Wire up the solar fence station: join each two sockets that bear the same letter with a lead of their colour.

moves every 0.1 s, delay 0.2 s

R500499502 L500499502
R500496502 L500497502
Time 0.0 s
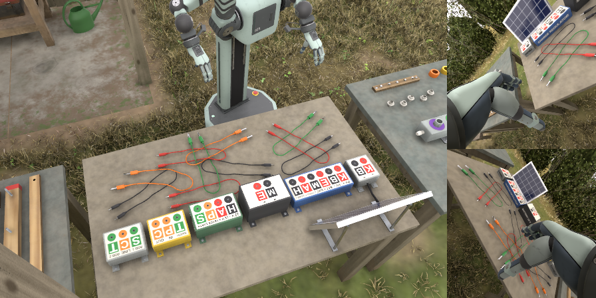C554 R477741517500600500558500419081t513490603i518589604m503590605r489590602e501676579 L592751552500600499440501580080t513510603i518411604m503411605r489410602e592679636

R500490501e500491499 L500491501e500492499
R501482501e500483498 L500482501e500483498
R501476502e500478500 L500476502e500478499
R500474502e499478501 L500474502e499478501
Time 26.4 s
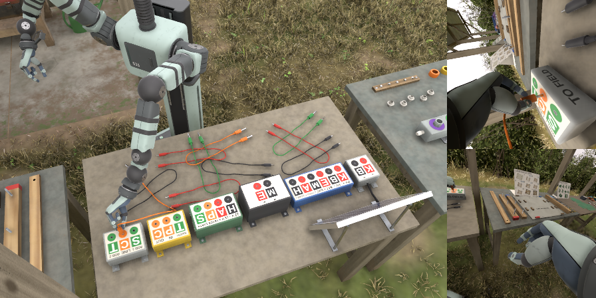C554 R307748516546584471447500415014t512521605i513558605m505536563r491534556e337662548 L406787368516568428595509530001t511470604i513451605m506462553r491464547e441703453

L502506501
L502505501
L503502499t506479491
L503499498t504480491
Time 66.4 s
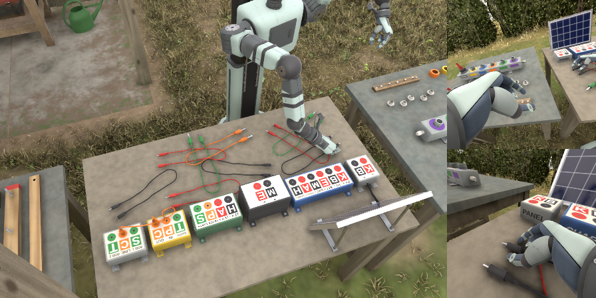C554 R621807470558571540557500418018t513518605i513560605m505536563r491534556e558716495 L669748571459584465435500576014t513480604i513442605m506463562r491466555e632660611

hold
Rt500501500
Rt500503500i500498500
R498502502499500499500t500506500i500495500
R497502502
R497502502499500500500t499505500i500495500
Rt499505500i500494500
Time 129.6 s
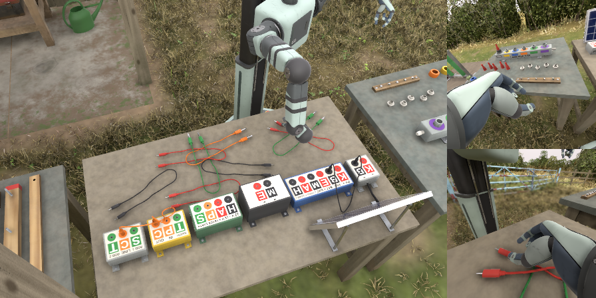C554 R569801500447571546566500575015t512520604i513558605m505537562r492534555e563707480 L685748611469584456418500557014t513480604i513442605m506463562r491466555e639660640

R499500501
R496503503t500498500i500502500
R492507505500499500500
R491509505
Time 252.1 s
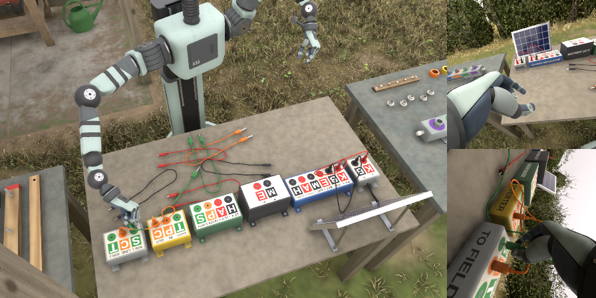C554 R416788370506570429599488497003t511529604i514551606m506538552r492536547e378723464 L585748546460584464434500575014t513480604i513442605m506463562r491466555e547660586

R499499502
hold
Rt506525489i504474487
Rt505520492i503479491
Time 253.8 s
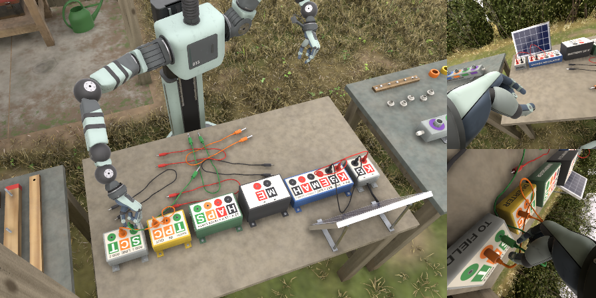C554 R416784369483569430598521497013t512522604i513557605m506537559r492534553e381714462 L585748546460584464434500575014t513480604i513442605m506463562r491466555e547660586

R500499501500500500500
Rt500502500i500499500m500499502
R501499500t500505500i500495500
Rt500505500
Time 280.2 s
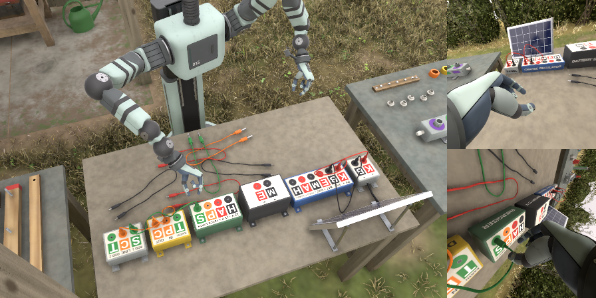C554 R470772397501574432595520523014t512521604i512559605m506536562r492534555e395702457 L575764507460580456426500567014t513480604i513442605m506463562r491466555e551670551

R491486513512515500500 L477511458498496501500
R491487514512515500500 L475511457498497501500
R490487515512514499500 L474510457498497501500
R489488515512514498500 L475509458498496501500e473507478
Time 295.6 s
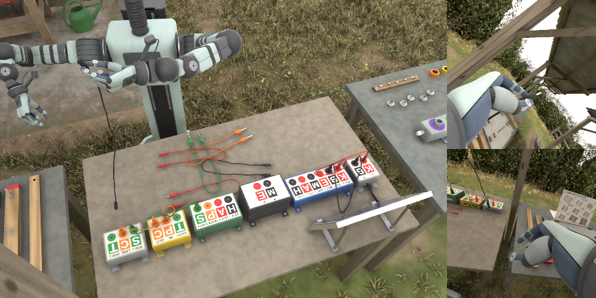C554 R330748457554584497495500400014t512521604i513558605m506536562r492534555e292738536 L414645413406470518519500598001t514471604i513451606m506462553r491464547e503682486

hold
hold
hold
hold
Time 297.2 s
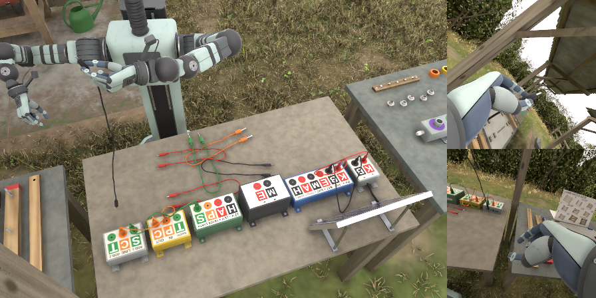C554 R330748457554584497495500400014t512521604i513558605m506536562r492534555e292738536 L414645413406470518519500598001t514471604i513451606m506462553r491464547e503682486

hold
hold
hold
hold
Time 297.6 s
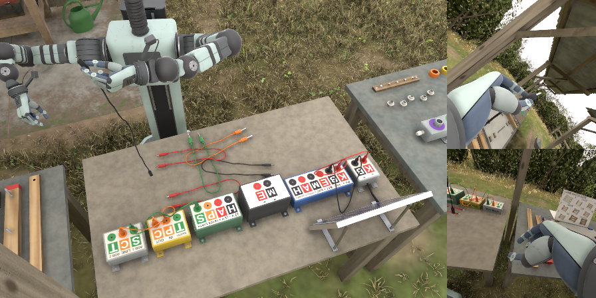C554 R330748457554584497495500400014t512521604i513558605m506536562r492534555e292738536 L414645413406470518519500598001t514471604i513451606m506462553r491464547e503682486

hold
hold
hold
hold
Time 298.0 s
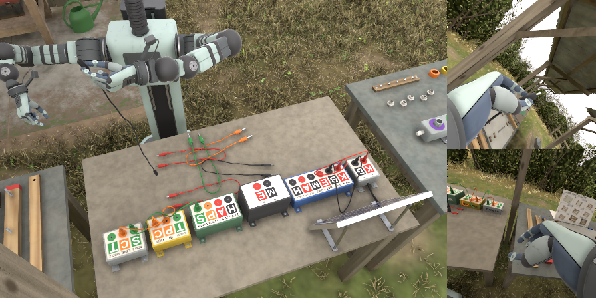C554 R330748457554584497495500400014t512521604i513558605m506536562r492534555e292738536 L414645413406470518519500598001t514471604i513451606m506462553r491464547e503682486

hold
hold
hold
hold
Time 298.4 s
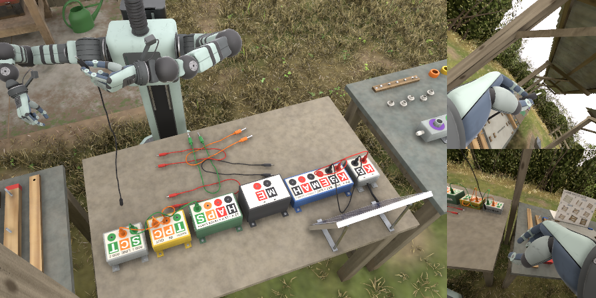C554 R330748457554584497495500400014t512521604i513558605m506536562r492534555e292738536 L414645413406470518519500598001t514471604i513451606m506462553r491464547e503682486

hold
hold
hold
hold
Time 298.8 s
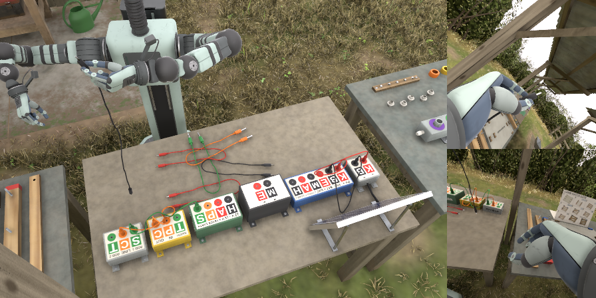C554 R330748457554584497495500400014t512521604i513558605m506536562r492534555e292738536 L414645413406470518519500598001t514471604i513451606m506462553r491464547e503682486

hold
hold
hold
hold
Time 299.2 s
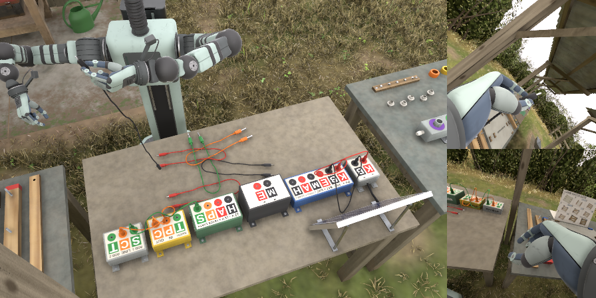C554 R330748457554584497495500400014t512521604i513558605m506536562r492534555e292738536 L414645413406470518519500598001t514471604i513451606m506462553r491464547e503682486

hold
hold
hold
hold
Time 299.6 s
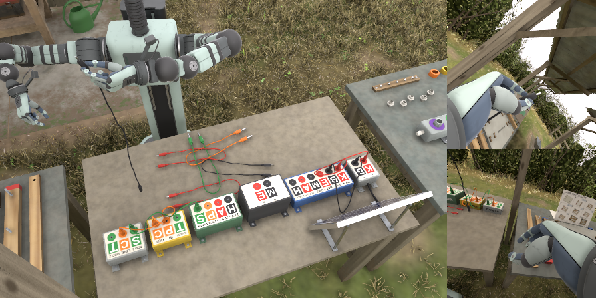C554 R330748457554584497495500400014t512521604i513558605m506536562r492534555e292738536 L414645413406470518519500598001t514471604i513451606m506462553r491464547e503682486

hold
Lt499489497
hold
hold
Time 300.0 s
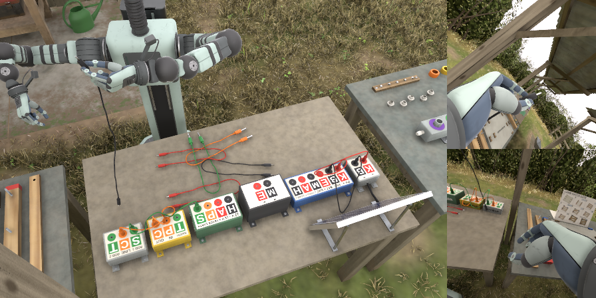C554 R330748457554584497495500400014t512521604i513558605m506536562r492534555e292738536 L414645413406470518519500598001t514471604i513451606m506462553r491464547e503682486

hold
hold
hold
Lt502489496
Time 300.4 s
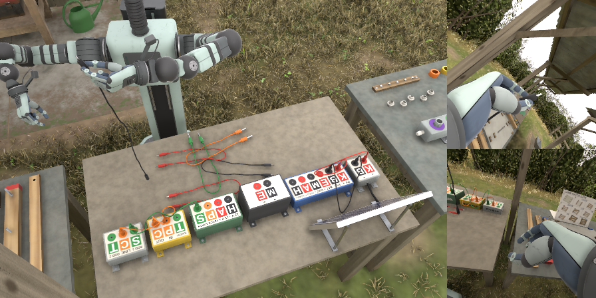C554 R330748457554584497495500400014t512521604i513558605m506536562r492534555e292738536 L414645413406470518519500598002t512471604i513451606m506462553r491464547e503682486

hold
hold
hold
hold
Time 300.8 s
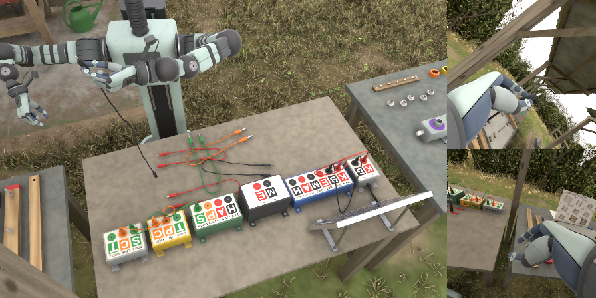C554 R330748457554584497495500400014t512521604i513558605m506536562r492534555e292738536 L414645413406470518519500598001t513471604i513451606m506462553r491464547e503682486

hold
hold
hold
hold
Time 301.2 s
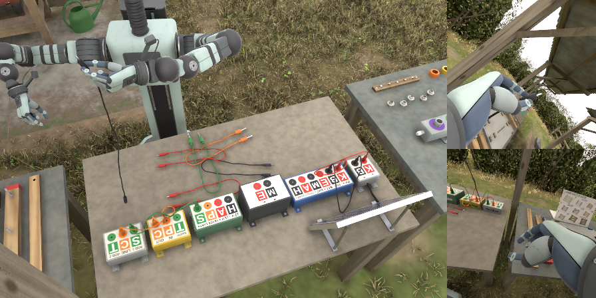C554 R330748457554584497495500400014t512521604i513558605m506536562r492534555e292738536 L414645413406470518519500598001t513471604i513451606m506462553r491464547e503682486

hold
hold
hold
hold
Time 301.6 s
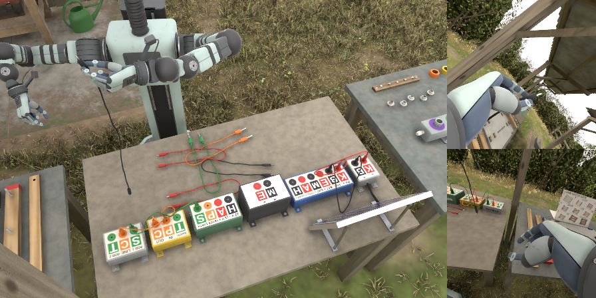C554 R330748457554584497495500400014t512521604i513558605m506536562r492534555e292738536 L414645413406470518519500598001t513471604i513451606m506462553r491464547e503682486

hold
hold
hold
hold
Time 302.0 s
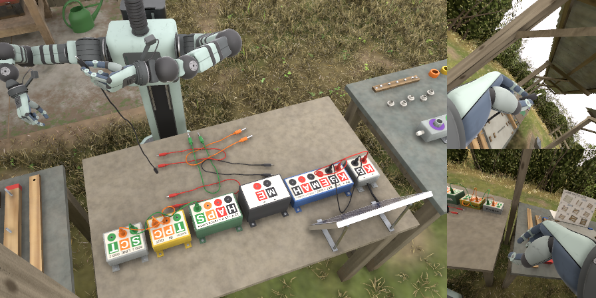C554 R330748457554584497495500400014t512521604i513558605m506536562r492534555e292738536 L414645413406470518519500598001t513471604i513451606m506462553r491464547e503682486

hold
L501501513500502500500
L501505524499505499500
L501513531498507496500
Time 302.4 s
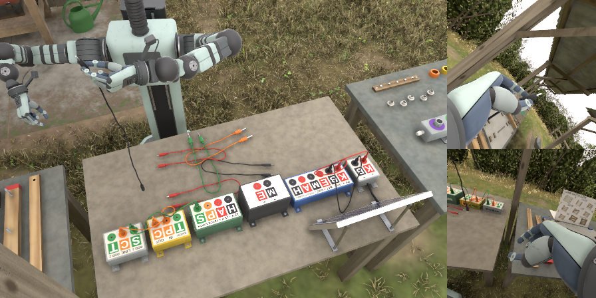C554 R330748457554584498495500400014t512521604i513558605m506536562r492534555e292738536 L414645415406470519520500598001t513471604i513451606m506462553r491464547e504682486

L501523532498508492500
L500531523496509488500
L500535512495508485500t502486495i502515494
L501537504494507484500t502488496i502513495
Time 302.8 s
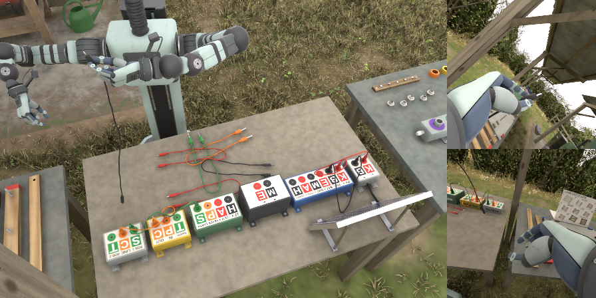C554 R330747457554584497495500400014t512521604i513558605m506536562r492534555e292738536 L414654427406481530530501595001t513471604i513451606m506462553r491464547e510683490

L502537501493507484500i502512496
L503535500493507484500
L505533500492507484500
L507532499492506484500
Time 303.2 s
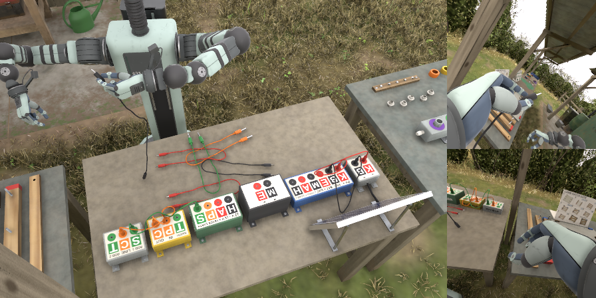C554 R330748457554584498495500400014t512521604i513558605m506536562r492534555e292738536 L414671427409507540540501592001t514471604i513451606m506462553r491464547e509683489

L508531499492506484500
L510530498491506485500
L511530498491506485500
L511529498491506485500
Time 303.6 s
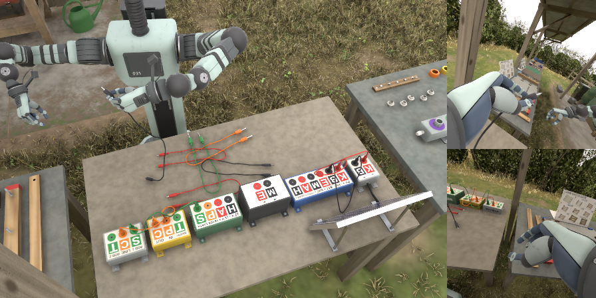C554 R330748457554584497495500400014t512521604i513558605m506536562r492534555e292738536 L417686426417533545549502587001t514471604i513451606m506462553r491464547e507682489

L511528498490506485500
L512528497490506486500
L513528497490506486500
L513528497489506486500
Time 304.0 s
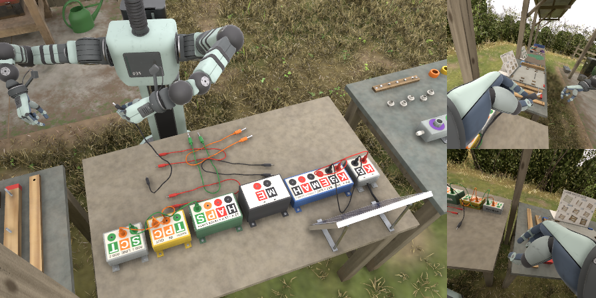C554 R330748457554584497495500400014t512521604i513558605m506536562r492534555e292738536 L422700425431556546557502582001t514471604i513451606m506462553r491464547e503680488

L514528497489506486500
L514527498489506487500
L515527498488506487500
L516526497488506487500
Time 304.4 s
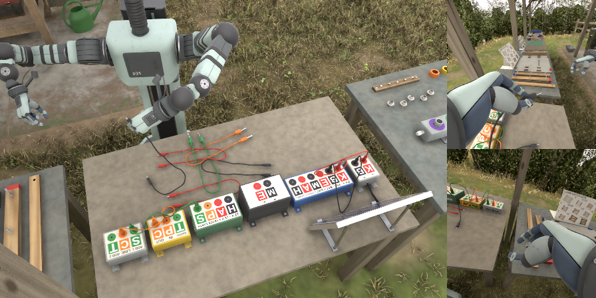C554 R330748457554584497495500400014t512521604i513558605m506536562r492534555e292738536 L429713423449576541564502576001t514471604i513451606m506462553r491464547e499676489

L517525497488506487500
L519525497487506488500
L520525497486506488500
L522525497487506488500
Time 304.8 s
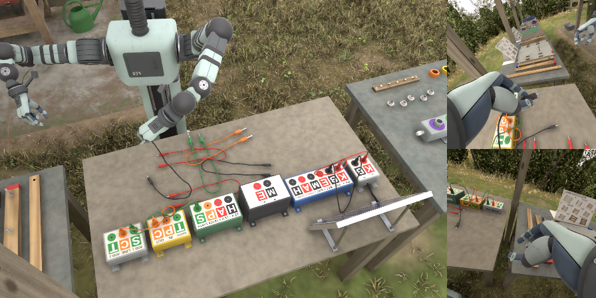C554 R330748457554584497495500400014t512521604i513558605m506536562r492534555e292738536 L436725420468590529572503570001t514471604i513451606m506462553r491464547e494673490

L523524498487506489500
L524523497486506489500
L526522497486505489500
L527522497485505489500e497496503
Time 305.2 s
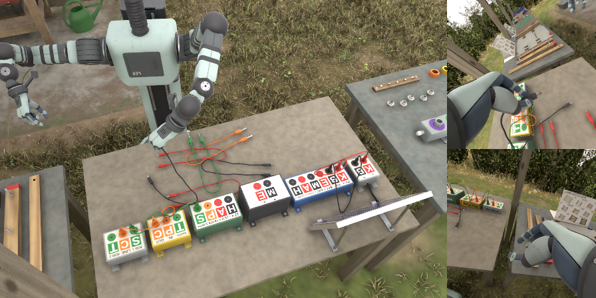C554 R330748457554584497495500400014t512521604i513558605m506536562r492534555e292738536 L446736418486598512578504562001t514471604i513451606m506462553r491464547e490669492

L528522497485506490500e500498502
L530522497485506491500
L532521496485506491500
L533519496485506491500
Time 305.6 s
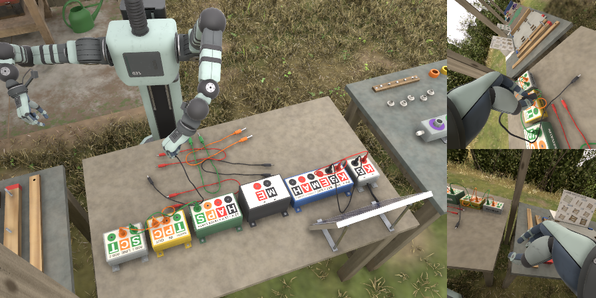C554 R330748457554584497495500400014t512521604i513558605m506536562r492534555e292738536 L459745415501600490584504555001t514471604i513451606m506462553r491464547e490668494

L534519496485505491500
L536519496484505491500
L537520496484506492500
L537521495484506493500
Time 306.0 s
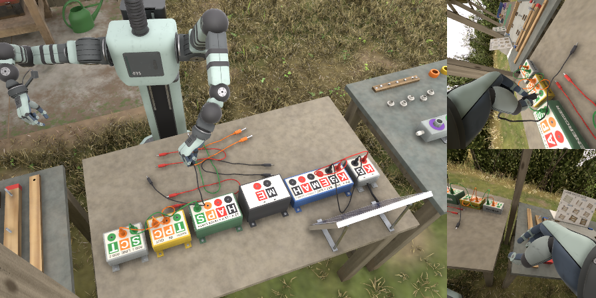C554 R330748457554584497495500400014t512521604i513558605m506536562r492534555e292738536 L474754412512594468588504546001t514471604i513451606m506462553r491464547e492669493

L538522493484505493500
L538524492483505493500
L537526491483505494500
L534530488486505495500
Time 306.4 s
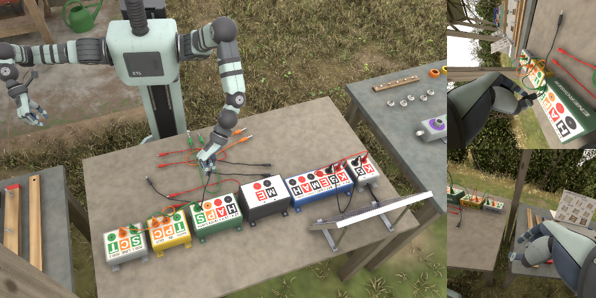C554 R330748457554584497495500400014t512521604i513558605m506536562r492534555e292738536 L490763408518582445593505538001t514471604i513451606m506462553r491464547e501677490

L529533484489504496500
L519531483493502498500
L509524485t500489496
L503512492
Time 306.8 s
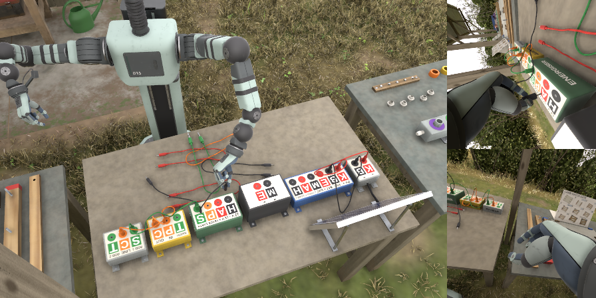C554 R330747457554584497495500400014t512521604i513558605m506536562r492534555e292738536 L502776400519570432595506531001t514471604i513451606m506462553r491464547e510693483

L500503499
Li502513495
hold
hold
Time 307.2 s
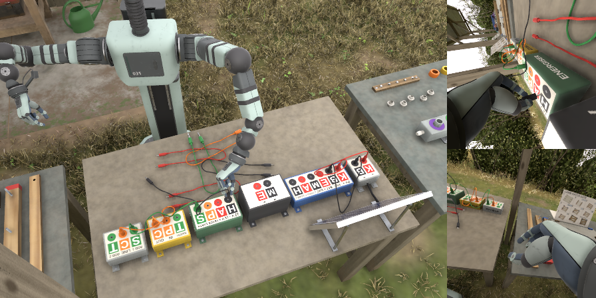C554 R330748457554584497495500400014t512521604i513558605m506536562r492534555e292738536 L502780398519570431595506531001t513471604i513451606m506462553r491464547e511696481

hold
L500499500
hold
hold
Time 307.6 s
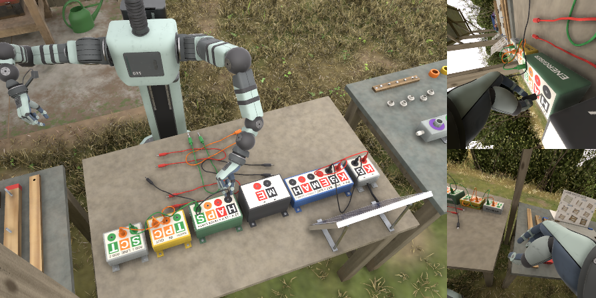C554 R330748457554584497495500400014t512521604i513558605m506536562r492534555e292738536 L502779398519570431595506531002t513471604i513451605m506462553r491464547e511696481

hold
L500503503499500499500
L500506505
L500505505499500499500
hold
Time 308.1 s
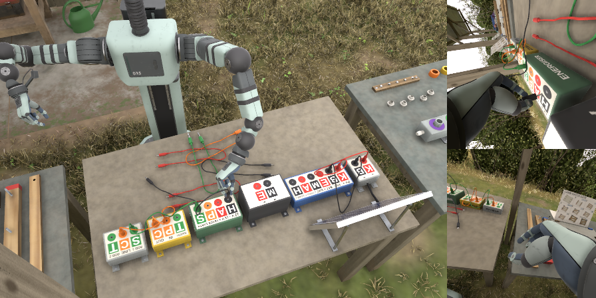C554 R330748457554584497495500400014t512521604i513558605m506536562r492534555e292738536 L502780398519569431595505531002t513471604i513451605m506462553r491464547e511697481

hold
hold
Lt502489497i502511496
hold
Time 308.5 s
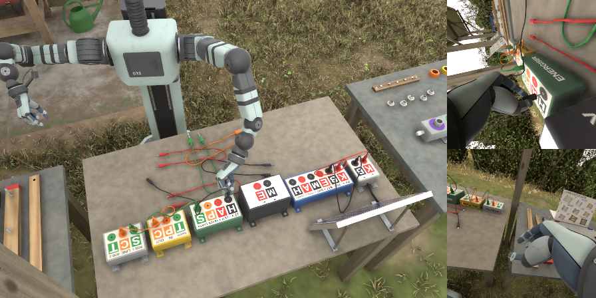C554 R330748457554584497495500400014t512521604i513558605m506536562r492534555e292738536 L502781399520569430595505531002t513471604i513451605m506462553r491464547e511697481

L501500501
L501502501
L500504502
L500504501
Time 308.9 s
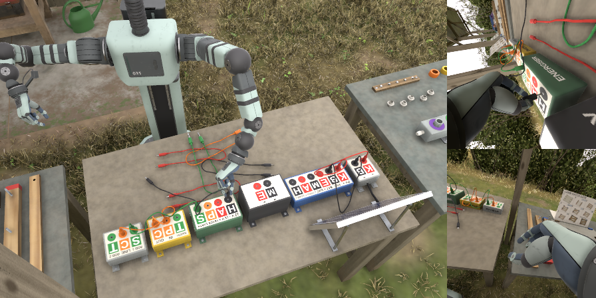C554 R330748457554584497495500400014t512521604i513558605m506536562r492534555e292738536 L502781399520569430595505531002t514471604i513451606m506462553r491464547e511697481

hold
L501501501
hold
hold
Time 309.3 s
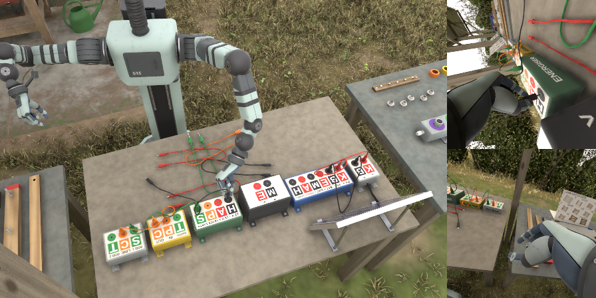C554 R330748457554584497495500400014t512521604i513558605m506536562r492534555e292738536 L502783399520569430595505531002t514471604i513451606m506462553r491464547e511698480

L501501501503500501500
L501501500505500503500
L501502500503500503500t502488496
L502503501501500502500t502486495i502514495
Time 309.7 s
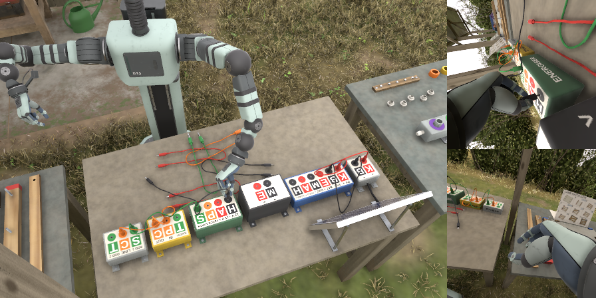C554 R330748457554584497495500400014t512521604i513558605m506536562r492534555e292738536 L502783399519571432595505531002t514471604i513451606m506462553r491464547e511698480

L502503502500500502500t503484494i503516494
L501503502499500503500t503482493i503518492
L501505501499500503500t504481492i504521490
L503506501t502479491i500523488
